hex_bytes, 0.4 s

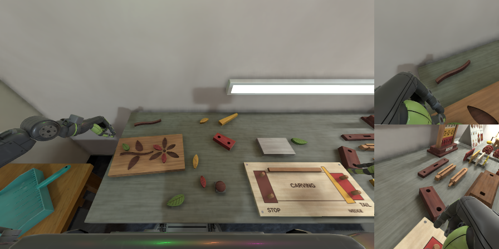R 669 484 195, -11 91 39, 95 -2 30, 23, tips 15 21 124, 15 73 125, 6 43 74, -10 40 66, -21 39 59. L -342 458 345, 41 91 1, 2 1 -100, 0, tips 14 -39 124, 17 -51 125, 6 -44 68, -10 -42 60, -22 -40 54. Base. Head 0 49. Camera 1329, 0 75 66, 100 0 0

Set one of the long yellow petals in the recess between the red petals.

527B657327CB80083FC3E800800800800800800800800800800800800800800800806802800800800800FFF800800800800800800800800800800800800800800800800800800800800
